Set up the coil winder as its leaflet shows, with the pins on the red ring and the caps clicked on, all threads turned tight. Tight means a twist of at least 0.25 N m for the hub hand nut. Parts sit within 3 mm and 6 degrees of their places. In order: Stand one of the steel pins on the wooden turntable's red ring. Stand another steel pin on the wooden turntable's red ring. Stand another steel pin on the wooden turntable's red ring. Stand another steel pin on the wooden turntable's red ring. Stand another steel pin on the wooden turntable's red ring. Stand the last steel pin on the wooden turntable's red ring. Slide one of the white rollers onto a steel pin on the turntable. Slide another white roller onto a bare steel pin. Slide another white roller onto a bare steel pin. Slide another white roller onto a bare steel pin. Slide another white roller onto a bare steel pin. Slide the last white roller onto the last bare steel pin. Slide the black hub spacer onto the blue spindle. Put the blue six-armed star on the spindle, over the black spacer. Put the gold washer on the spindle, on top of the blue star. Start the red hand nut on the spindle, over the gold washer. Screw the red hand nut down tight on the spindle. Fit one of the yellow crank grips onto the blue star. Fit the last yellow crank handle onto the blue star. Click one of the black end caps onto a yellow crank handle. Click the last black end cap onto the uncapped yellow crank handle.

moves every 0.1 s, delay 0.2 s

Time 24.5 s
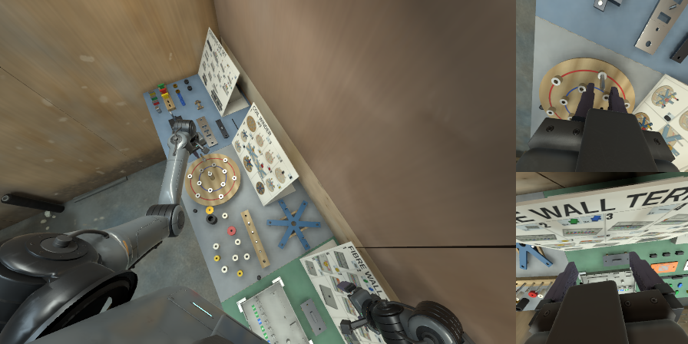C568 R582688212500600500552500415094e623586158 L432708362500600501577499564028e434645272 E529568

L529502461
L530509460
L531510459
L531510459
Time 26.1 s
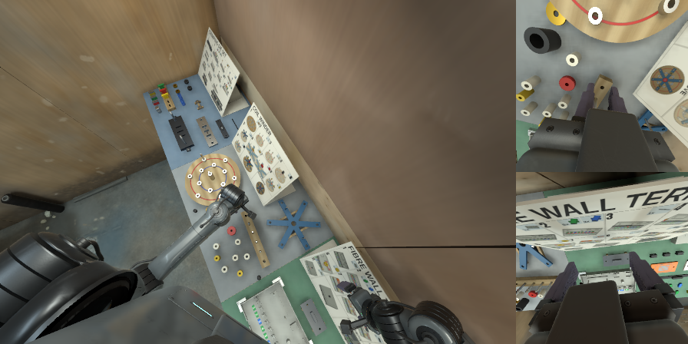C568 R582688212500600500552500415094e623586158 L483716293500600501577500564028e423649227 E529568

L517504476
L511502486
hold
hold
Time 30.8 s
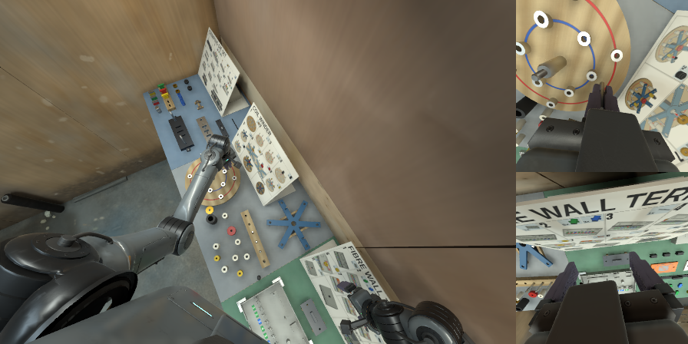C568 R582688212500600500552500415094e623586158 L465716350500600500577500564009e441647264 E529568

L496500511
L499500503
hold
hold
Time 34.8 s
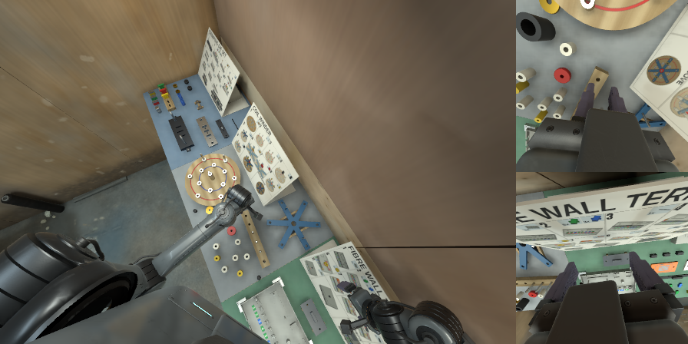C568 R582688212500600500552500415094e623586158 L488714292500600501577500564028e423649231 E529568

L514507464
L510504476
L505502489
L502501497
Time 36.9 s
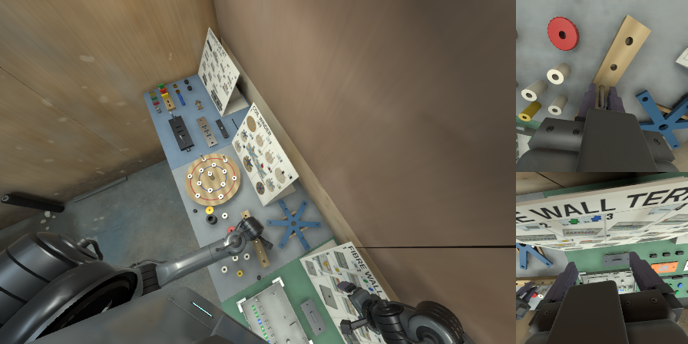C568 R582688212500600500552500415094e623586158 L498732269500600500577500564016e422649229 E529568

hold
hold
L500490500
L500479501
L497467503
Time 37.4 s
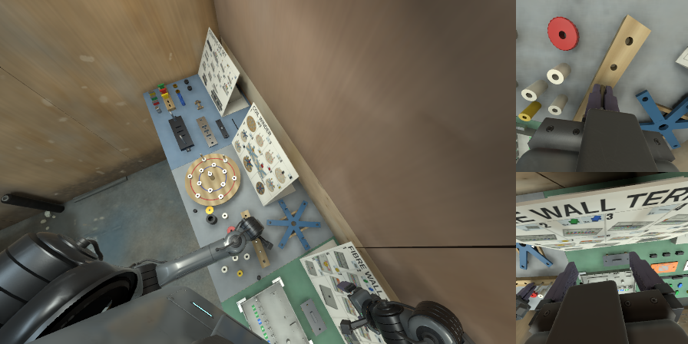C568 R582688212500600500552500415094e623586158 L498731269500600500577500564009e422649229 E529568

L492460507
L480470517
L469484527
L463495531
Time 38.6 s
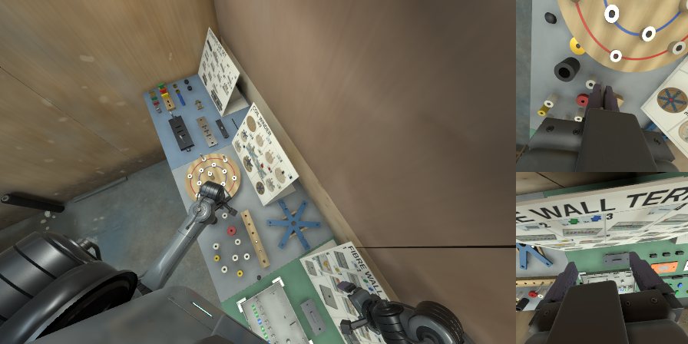C568 R582688212500600500552500415094e623586158 L461715300500600500577500564009e424647218 E529568

L461501533
L462501534
L462500534
L461499533
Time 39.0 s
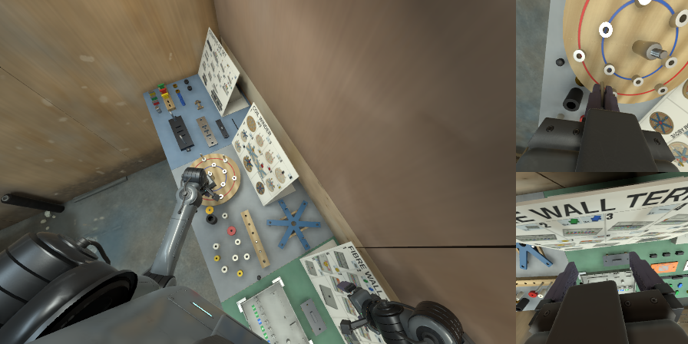C568 R582688212500600500552500415094e623586158 L444716314500600500577500564009e433649224 E529568

L461500533
L462500532
L464499530
L472499524
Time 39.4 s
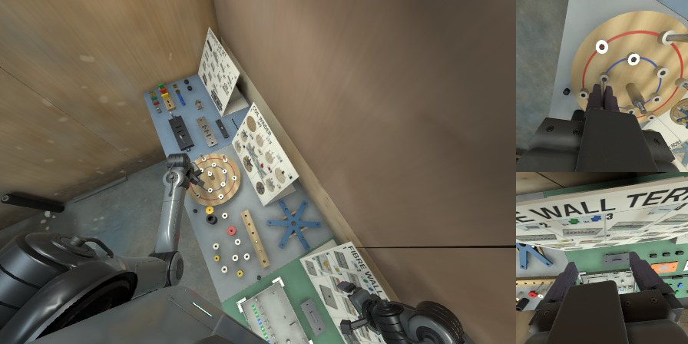C568 R582688212500600500552500415094e623586158 L427716329500600500577500564009e436651238 E529568

L482499516
L491500507
hold
hold
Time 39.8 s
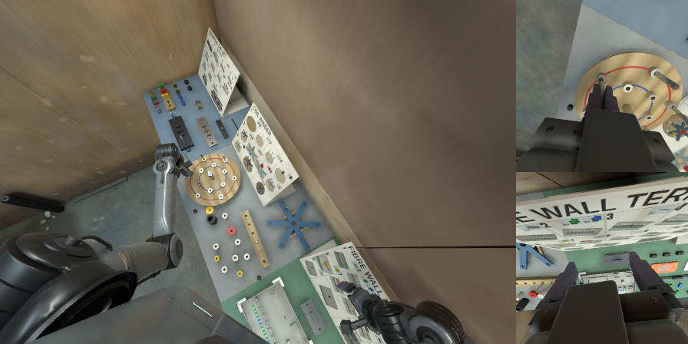C568 R582688212500600500552500415094e623586158 L416716338500600500577500564009e434650249 E529568

hold
L501502500
L501505499
L501508499
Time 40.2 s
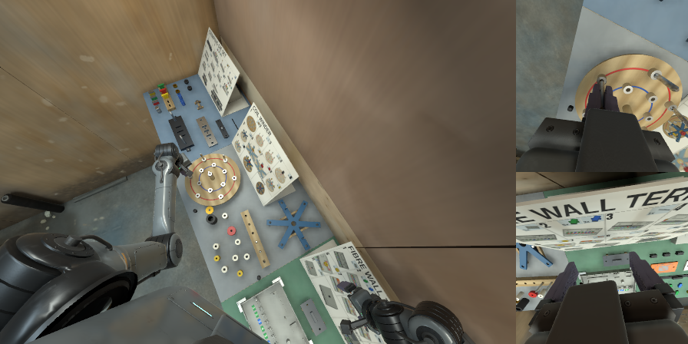C568 R582688212500600500552500415094e623586158 L416716338500600500577500564009e434650250 E529568

L500510499
L500511500
L500510500
L500506500
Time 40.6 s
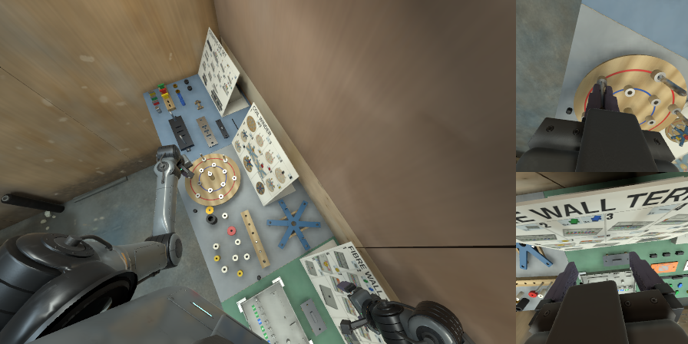C568 R582688212500600500552500415094e623586158 L416720338500600500577500564009e433650250 E529568

hold
hold
hold
hold
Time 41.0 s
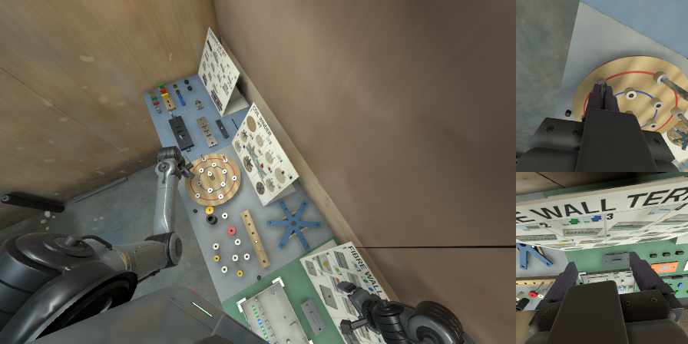C568 R582688212500600500552500415094e623586158 L416722338500600500577500564009e433650250 E529568

L500501500500500500519
hold
hold
hold
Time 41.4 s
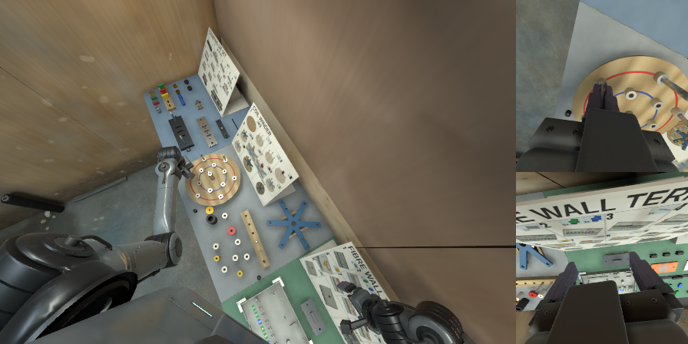C568 R582688212500600500552500415094e623586158 L416722338500600500577500564009e433650250 E529568

hold
hold
L500494500
L500485500
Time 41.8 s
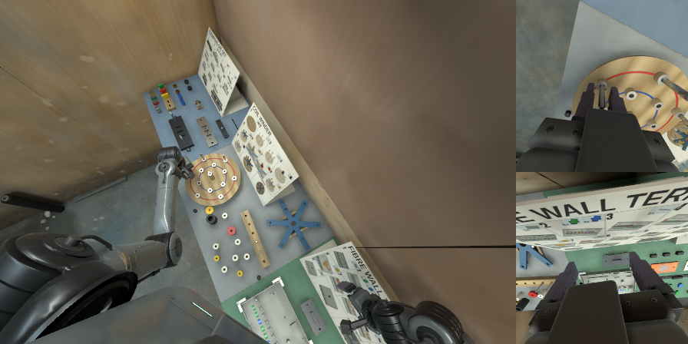C568 R582688212500600500552500415094e623586158 L416722338500600500577500564028e433650250 E529568

L501473500
L502460499
L509461491
L522474479
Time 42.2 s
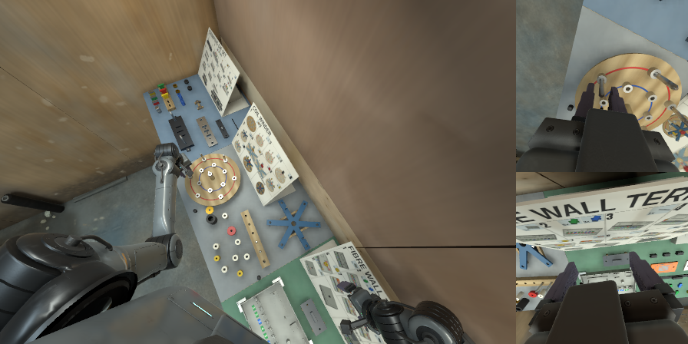C568 R582688212500600500552500415094e623586158 L416713338500600500577500564028e434650249 E529568

L532489470
L537501466
L538507466
L538509465e501496465
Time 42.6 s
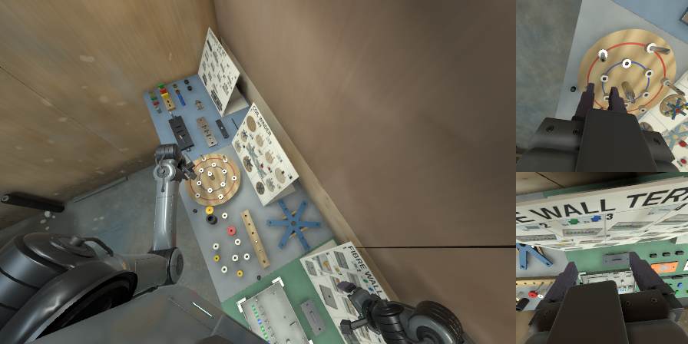C568 R582688212500600500552500415094e623586158 L427703328500600501577500564028e436651240 E529568

L538508465e497495467
L538508465
L537508466
L537508466
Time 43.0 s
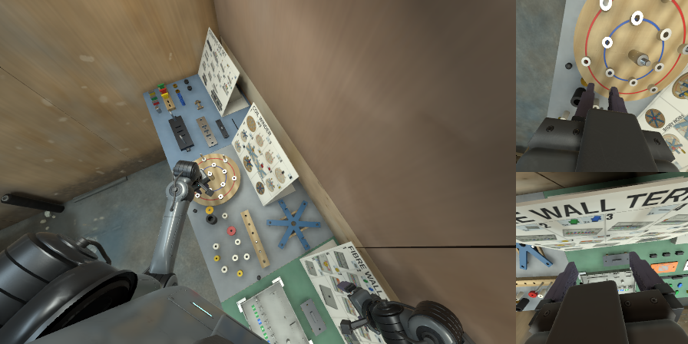C568 R582688212500600500552500415094e623586158 L443707313499600500577500564028e434649224 E529568

L538508466
L538508466
L538507466
L538507466500500499500
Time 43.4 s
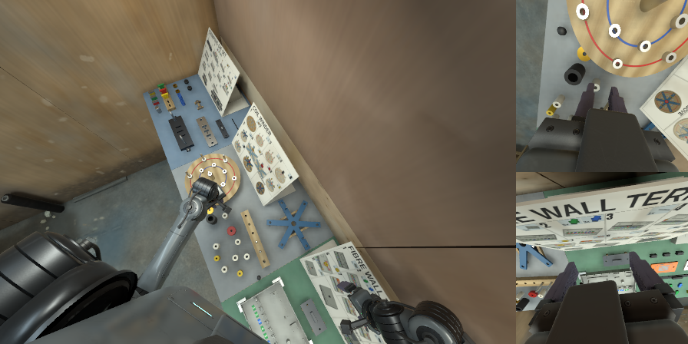C568 R582688212500600500552500415094e623586158 L460710298499600500577500564028e424646216 E529568

L538508466
L538508466
L538507467
L538507466
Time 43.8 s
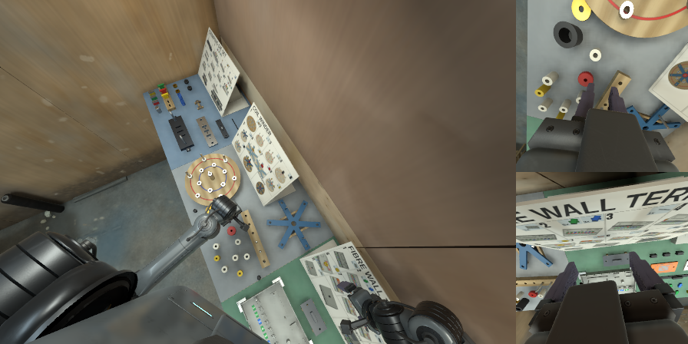C568 R582688212500600500552500415094e623586158 L477714282500600501577500564028e413645219 E529568

L537508466
L536507467
L531506472
L522504480
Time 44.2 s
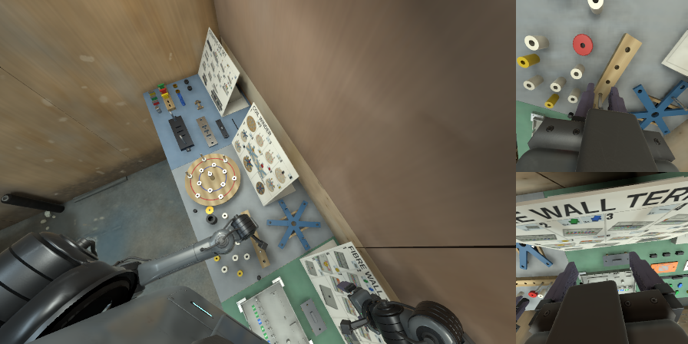C568 R582688212500600500552500415094e623586158 L493717267500600501577500564028e412646230 E529568

L513502488
L505501495
hold
L500500500
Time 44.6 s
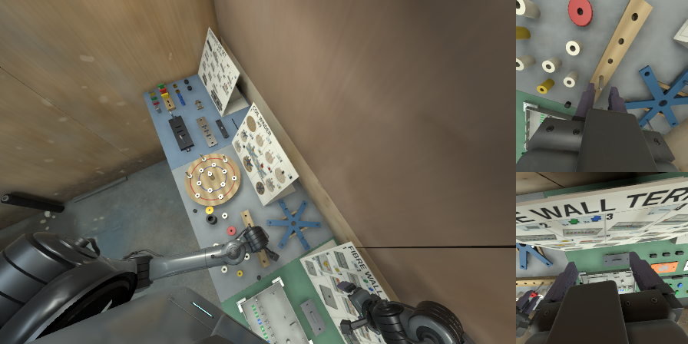C568 R582688212500600500552500415094e623586158 L502719259500600501577500564028e417648236 E529568

hold
L500500500500501500500
L500500500500504500500
L500504500500506500500
L500510500500507500500
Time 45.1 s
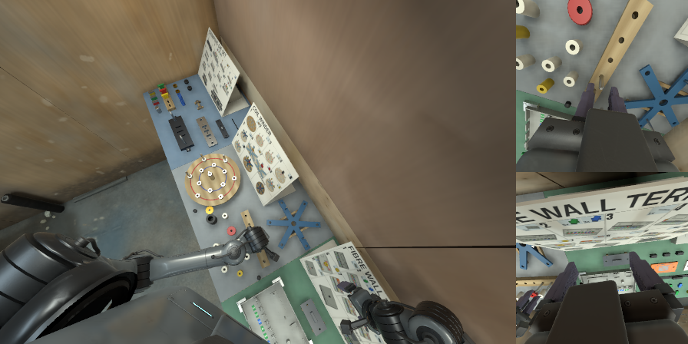C568 R582688212500600500552500415094e623586158 L502719259500600500577500564028e417648235 E529568

L500517499500506500500
L500524499
L501524499
L500519500
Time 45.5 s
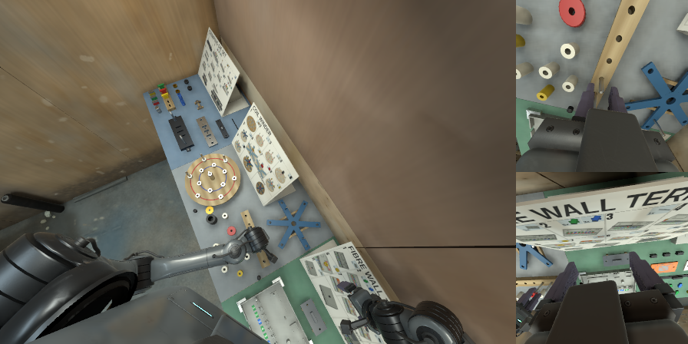C568 R582688212500600500552500415094e623586158 L502723259500600500583500556028e418648234 E529568

L500512500
L499505500
hold
hold
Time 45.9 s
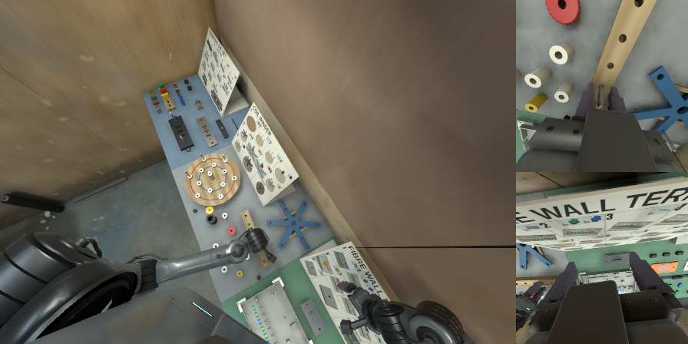C568 R582688212500600500552500415094e623586158 L502732259500600500583500556028e421649232 E529568

L500500500500500500472
hold
hold
hold
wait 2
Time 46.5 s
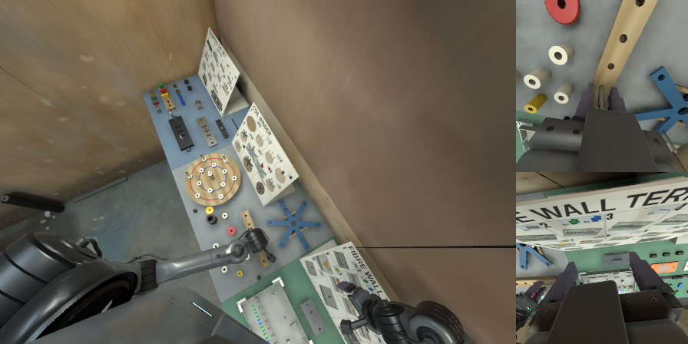C568 R582688212500600500552500415094e623586158 L502732259500600500583500556025e420649232 E529568

hold
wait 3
L500490500
L500479501
L499468503
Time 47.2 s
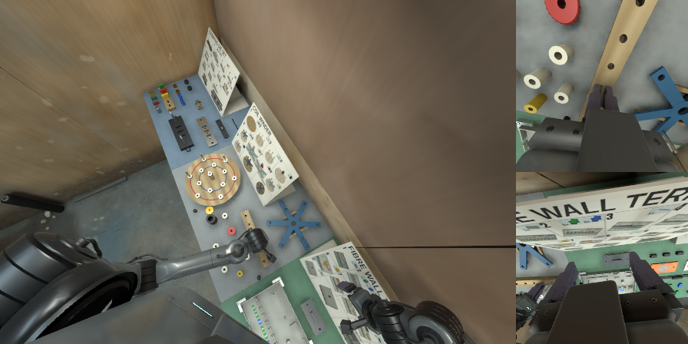C568 R582688212500600500552500415094e623586158 L502732259500600500583500556009e421649232 E529568

L497461508
L492469523
L487483537
L484494544
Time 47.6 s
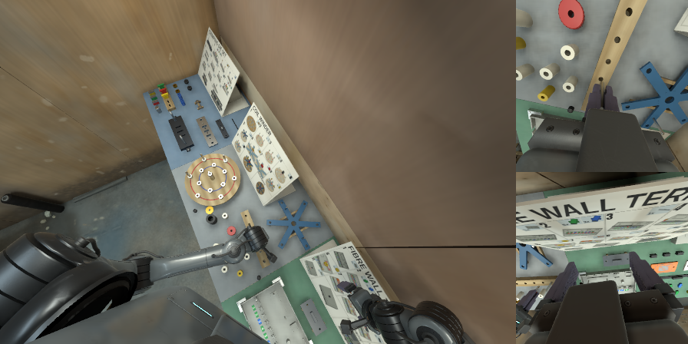C568 R582688212500600500552500415094e623586158 L501719261500600501583499556009e416648235 E529568

L483499546
L482501547
L483501547
L483501547
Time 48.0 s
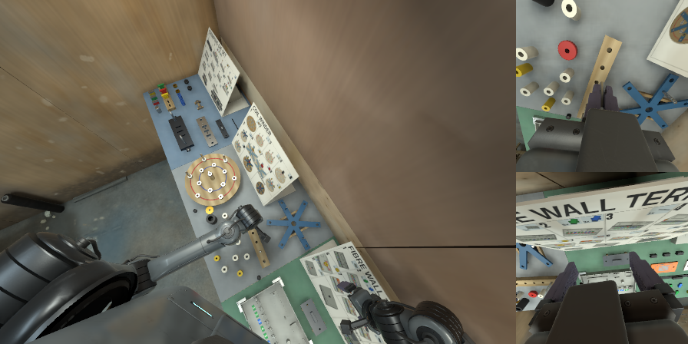C568 R582688212500600500552500415094e623586158 L495714279500600500583500556009e419648231 E529568

L483501547
L483501548
L483501547
L483501547
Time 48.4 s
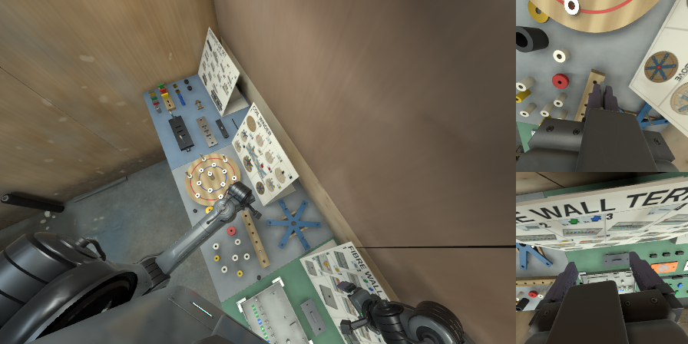C568 R582688212500600500552500415094e623586158 L487715300500600500583500556009e428650232 E529568

L482501547
L483501546
L485501543
L488501533
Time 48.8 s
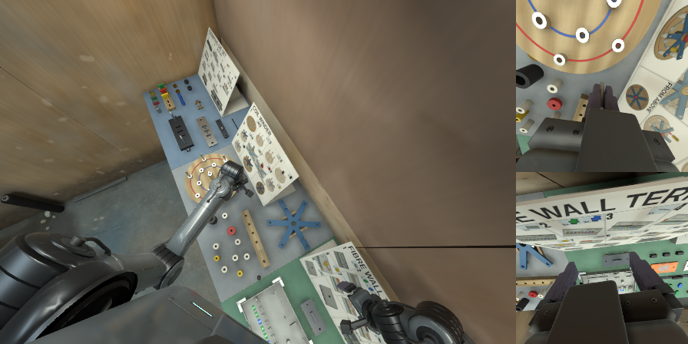C568 R582688212500600500552500415094e623586158 L479716320500600500583500556009e436651241 E529568

L491500522
L496500510
hold
hold
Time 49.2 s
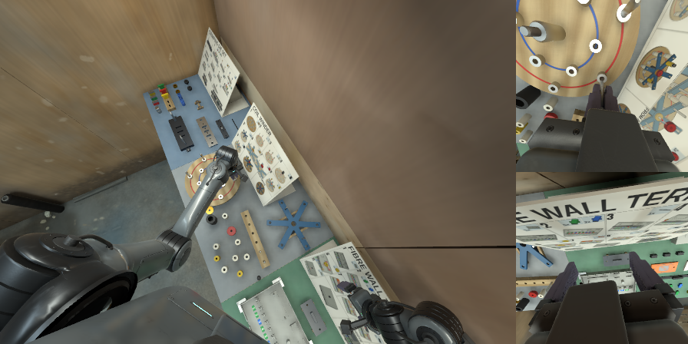C568 R582688212500600500552500415094e623586158 L474716335500600500583500556009e440650252 E529568

hold
L499500499
L498501498
L499506498
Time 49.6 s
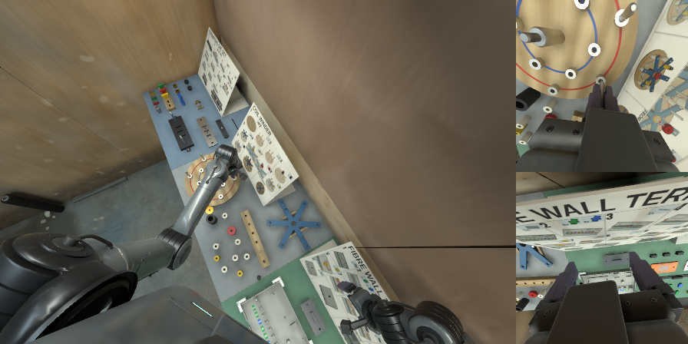C568 R582688212500600500552500415094e623586158 L474716336500600500583500556009e440650252 E529568

L500511499
L500513500
L500512500
L500507500
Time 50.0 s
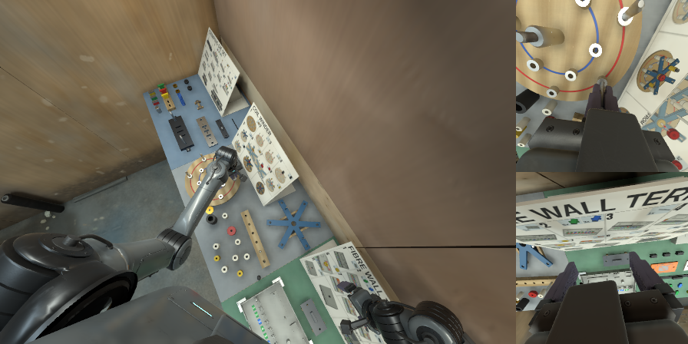C568 R582688212500600500552500415094e623586158 L473719335500600500583500556009e440650252 E529568

hold
hold
hold
L500501500500500500519
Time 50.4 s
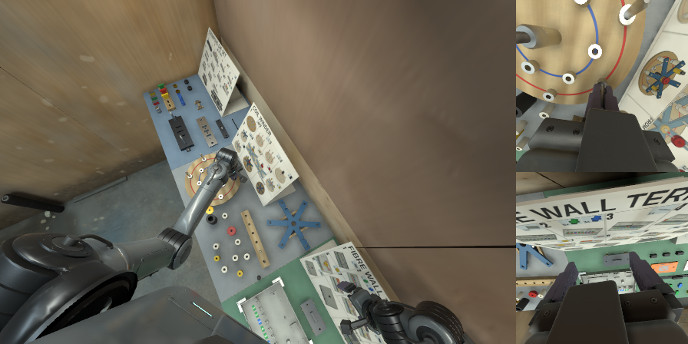C568 R582688212500600500552500415094e623586158 L473722335500600500583500556009e440650252 E529568

hold
hold
hold
hold
hold
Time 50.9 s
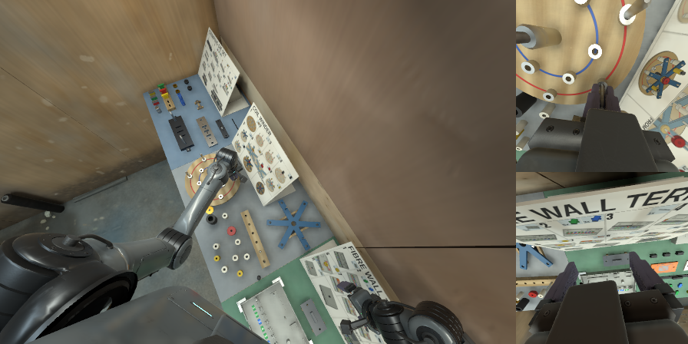C568 R582688212500600500552500415094e623586158 L473722335500600500583500556020e440650252 E529568

L500499500
L500492500
L500482500
L500469499
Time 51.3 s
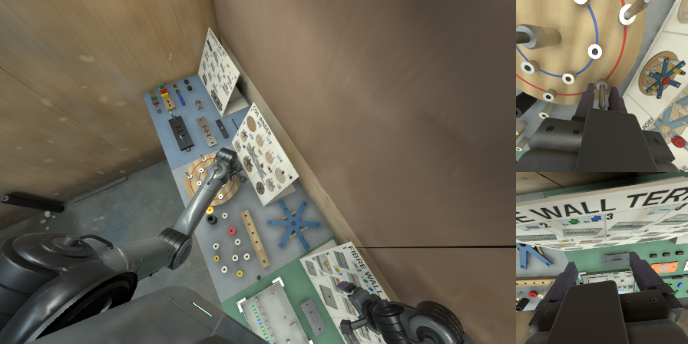C568 R582688212500600500552500415094e623586158 L473722335500600500583500556028e440650252 E529568

L501459497
L506465484
L512478469
L516494457
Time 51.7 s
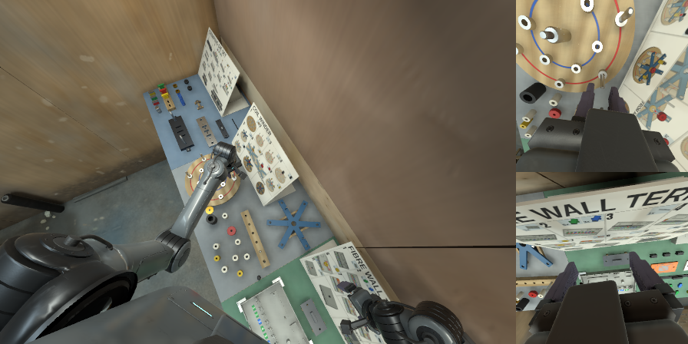C568 R582688212500600500552500415094e623586158 L474707334500600501583499556028e439650250 E529568

L517505453
L518509453
L518510453
L518510453
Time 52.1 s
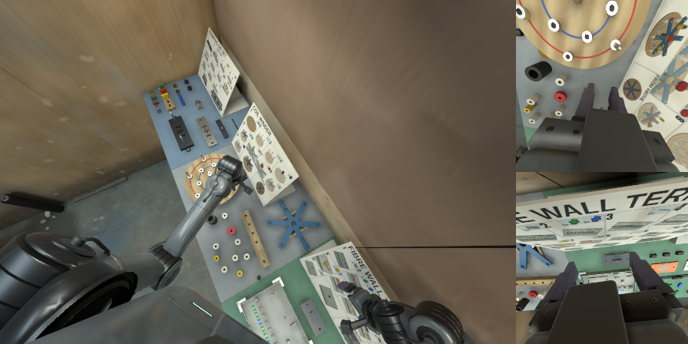C568 R582688212500600500552500415094e623586158 L481705315500600501583500556028e434651240 E529568

L518510453
L517510453
L518509454
L518509453
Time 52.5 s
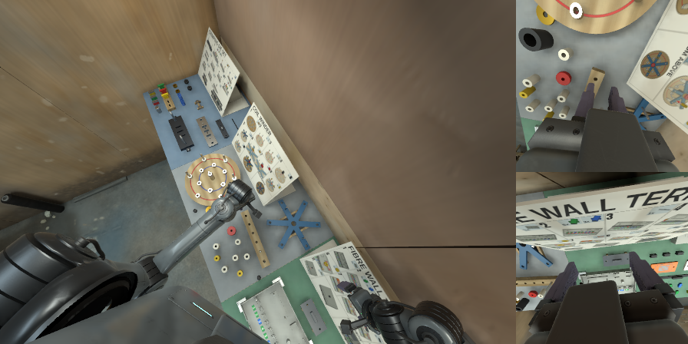C568 R582688212500600500552500415094e623586158 L489709295500600501583500556028e425649232 E529568

L518509453
L518510453
L518510454
L518509454
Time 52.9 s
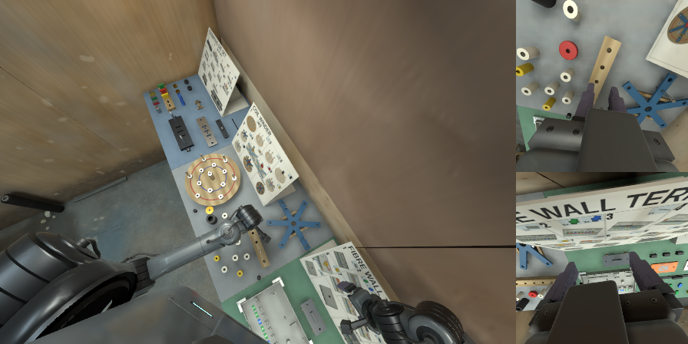C568 R582688212500600500552500415094e623586158 L497713274500600501583500556028e417648233 E529568

L517508456
L513507465
L509505475
L505503487
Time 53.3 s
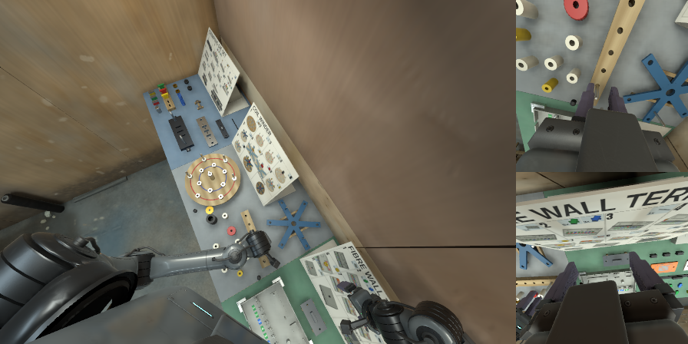C568 R582688212500600500552500415094e623586158 L504718254500600501583500556028e417649238 E529568

hold
hold
hold
L500500499499503500500
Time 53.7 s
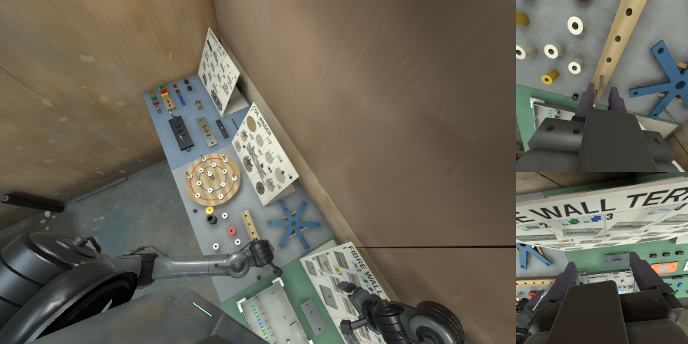C568 R582688212500600500552500415094e623586158 L506719249500600501583500556028e418649239 E529568

L501501499500505500500
L501507499500507500500
L500514500500507500500
L500521499
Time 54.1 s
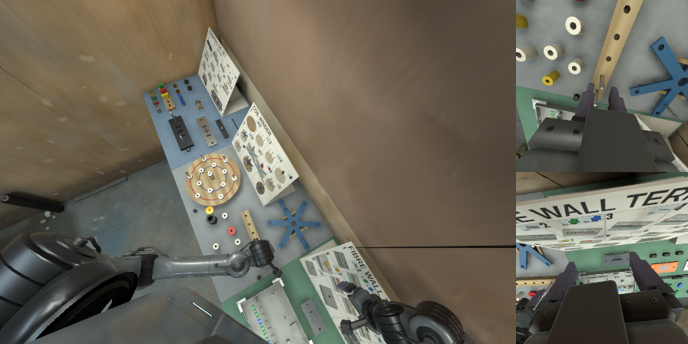C568 R582688212500600500552500415094e623586158 L506719249500600500586500551028e419649238 E529568

L500525500500501500500
L500522500
L500516501
L500508500
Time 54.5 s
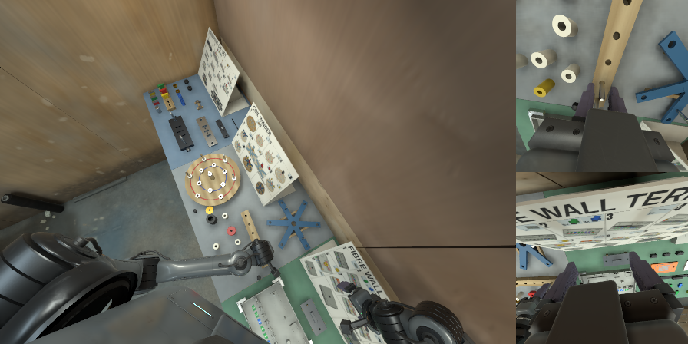C568 R582688212500600500552500415094e623586158 L506729249500600500588500547028e421649235 E529568

hold
hold
L500500500500500500472
L500500500
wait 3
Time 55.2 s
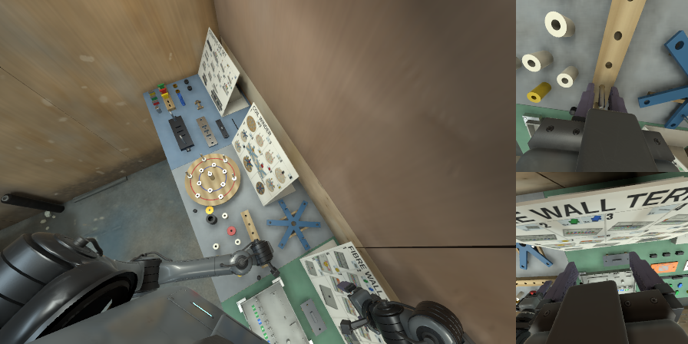C568 R582688212500600500552500415094e623586158 L506732249500600500588500547028e422649234 E529568

hold
hold
hold
hold
